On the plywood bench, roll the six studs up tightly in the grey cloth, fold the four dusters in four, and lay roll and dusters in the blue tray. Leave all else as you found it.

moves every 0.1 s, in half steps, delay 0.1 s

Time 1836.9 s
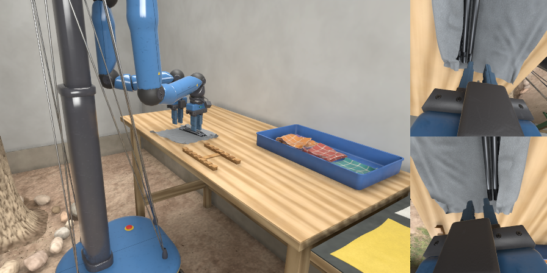C519 R495609594499600501569500573022e454552525 L471609620500600499429499430024e392552610

R528500534502504499500 L551498521501502497500
R524498531502504499497 L546498521502502499496
R522498525500504500500 L540498515500502500500
R519498522500504500500 L533498512
R514500518 L524500509
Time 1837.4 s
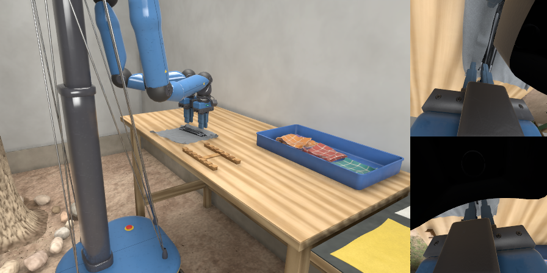C519 R502609603499600501572500569014e461550535 L484609626500600499427499431014e405551612

R509500511502502499500 L517500508
R505502507 L509502505
R503506503500500500497 L505506502
R503512501500500500497 L503512501
R501516502 L503516501
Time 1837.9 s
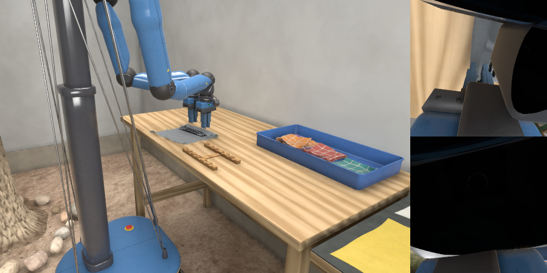C519 R505610606499600501573500568014e463550538 L488610628501600499427499432014e410551613

R502516504 L503518501
R503516501 L503518501
R502514499 L502514499
R500512500 L500512500
hold
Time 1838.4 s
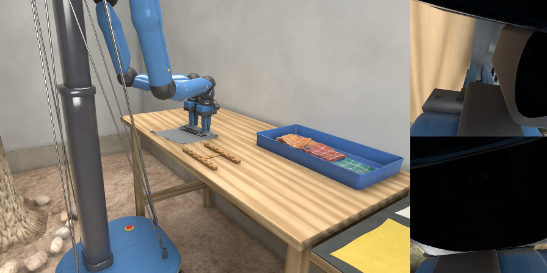C519 R505615606499600501573500568011e463549538 L489615628501600499427500431014e411550614

hold
R500500500
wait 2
R500502500 L499502498
R500502500500500500505 L499504498500502500503
R497502499
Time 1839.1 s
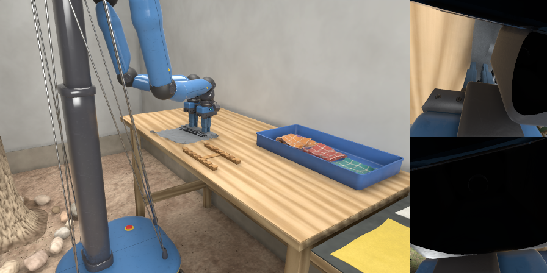C519 R505616606499600502573499568011e463549538 L489616628501600499427500432014e411550614

R497502497500500500509 L497502497500500500507
R497502497
R497502497500500500504 L495502498500500500504
R496502495 L494502496
R496502495500500500505 L496502495500500500504
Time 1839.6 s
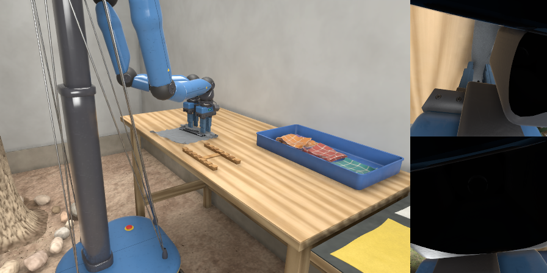C519 R505616606499600502573499568024e463549538 L489616628501600499427500432024e410550613

R496502495 L496502495
R496502495500500500504 L497502497500500500504
R496502495 L497502497
R497500497499500503503 L496502495500500500504
R497500497 L496502495
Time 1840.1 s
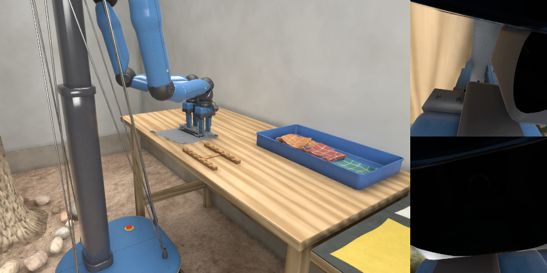C519 R504616605499600502573499568036e462550537 L488616627501600499427500432036e409551613

R497502497500500500504 L497502497500500500504
R496502495 L496502495
R496502495500500500504 L491508495500500500504
R497500497 L497504497
R497500497500500500504 L497502497500500500504
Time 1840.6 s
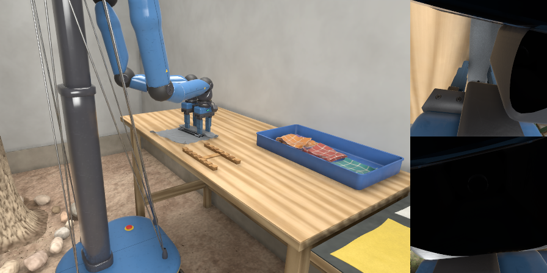C519 R503616604499600502573499568044e461550536 L487616626501600499427500432044e408551613

L497502497
R497500497498500501504 L497502497500500500504
L496502495
R496502495500500500504 L497500497500500500504
R497500497 L497500497
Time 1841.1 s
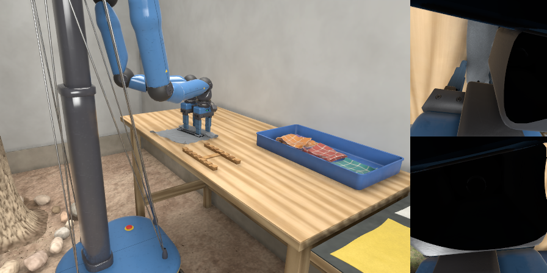C519 R502616603499600501573500568056e461550535 L486616625501600499427500432056e407551613

R497500497501500502504 L498500496500500500504
R497500497 L497500497
R496500495500500500504 L497500497500500500504
L497500497
R497500499 L497500497
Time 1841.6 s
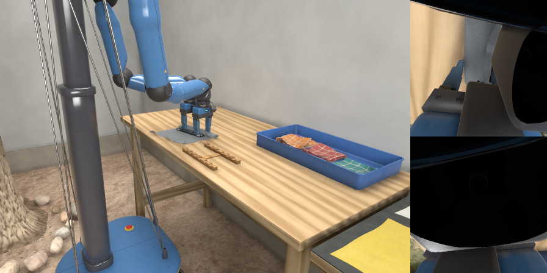C519 R501616602499600502573499568064e460551534 L485616624501600499427500432064e406551612

hold
R499500498
hold
hold
R500492500 L500492500
R500484500500500500496 L500482500500500500496
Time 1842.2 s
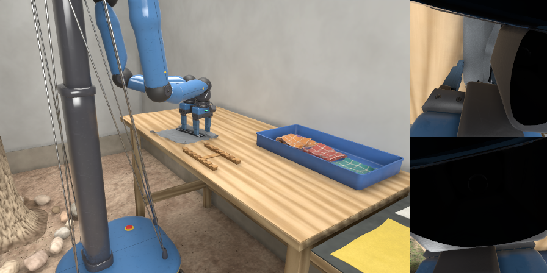C519 R501616602499600502573499568064e460551533 L484616624501600499427500432064e405551612

R500478500 L497476499
R497474499500500500492 L497474497500500500492
R497478499 L497478497
R500486500500500500493 L497484499500500500485
R500492500 L496492500
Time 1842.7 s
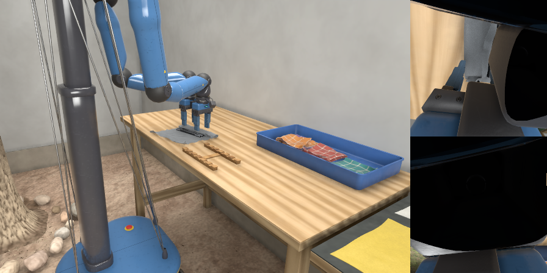C519 R500611602499600502573499568056e459551533 L484611623501600499427500432057e404551612

R501496497500500500491 L493498499500498500491
R500500496 L488498499500494500500
R501500493498500501491 L487498499500494500492
R501500493 L485500500500494500500
R499500494500500500497 L485500500500494500496
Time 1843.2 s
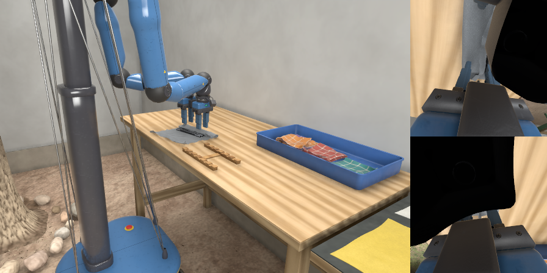C519 R501609601499600501573500568031e459551532 L482609623501600499429500430032e402552612

R500500496 L489500500500496500500
R501500497 L494502501500496500500
R501504497 L496506500
R500510500 L497510499
R500518500 L500516500
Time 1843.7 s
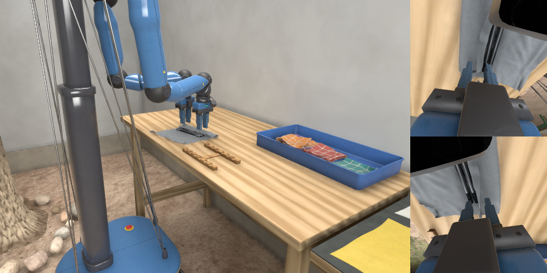C519 R501610600499600502573500568028e459551532 L479610623501600499432500427028e399552611

R500520500 L500520500
R500516500 L500518500
R500512500 L500514500
R500506500 L500506500
hold
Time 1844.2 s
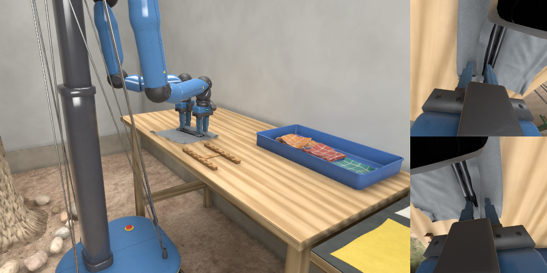C519 R501614600499600501573500568028e459551532 L479615623501600499432500427028e400552611

hold
R498500501500500500494 L497500499500500500494
R498500501500500500489 L497500497500500500489
hold
L499500498
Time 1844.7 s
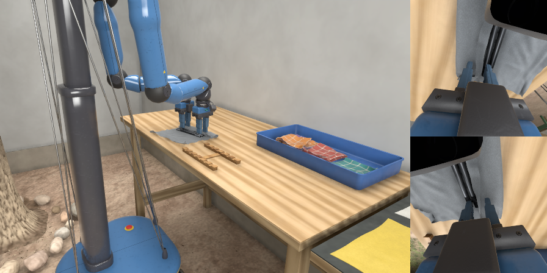C519 R501615600499600501573500568028e459551532 L479615623501600499432500427027e399552611

R499500498500500500487 L499500498500500500491
hold
R500500500500500500487 L499498498500500500488
R500498500 L497498497
L497500497
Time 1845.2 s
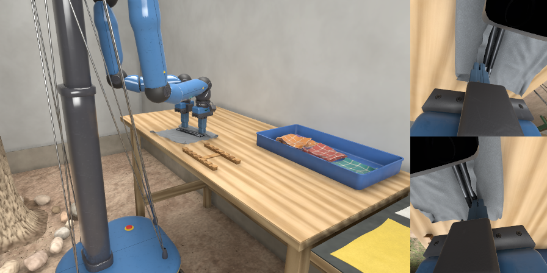C519 R501615600499600501573500568002e459551532 L478615622501600499432500427001e399552611

hold
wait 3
R500496500 L500494500
R503490501 L503488501
R503484503 L503484503
R504480505 L506482504
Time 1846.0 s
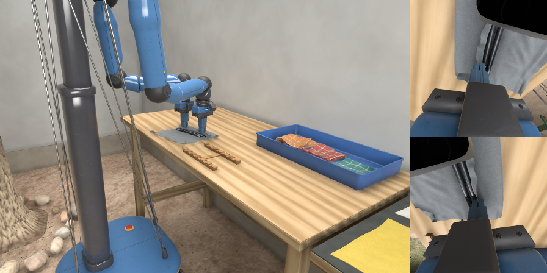C519 R501614600499600501573500568002e459551532 L478614622501600499432500427001e399552611

R506480504 L506480504
R508480503 L506478504
R509480505 L507480506
R510482507 L510482507
R512484508 L512482508
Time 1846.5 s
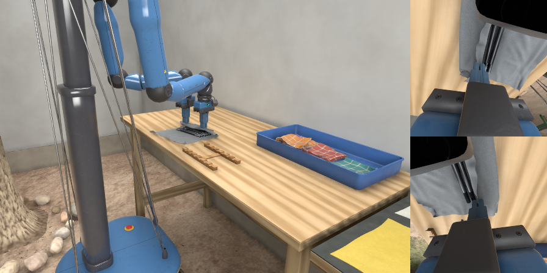C519 R503608601499600502573500568002e460551533 L480608624501600499432500427001e400552611

R512484508 L514484507500502500500
R512486508500502500500 L515486509
R516486511 L516486512500504500500
R518486512500502500500 L521486513500504500500
R518488512500504500500 L523488512500504500500
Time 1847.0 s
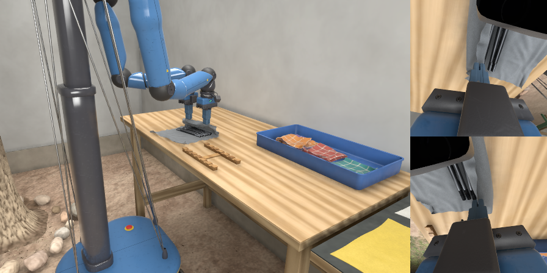C519 R506604604499600502574500568002e463550536 L484604626501600499430500428001e405551612

R519492514 L522492515500504500500
R521494513500502500500 L522494515500504500500
R521500513500504500500 L522498515500504500500
R522502515500504500500 L522502515500504500500
R522506515500504500500 L524506516500504500500
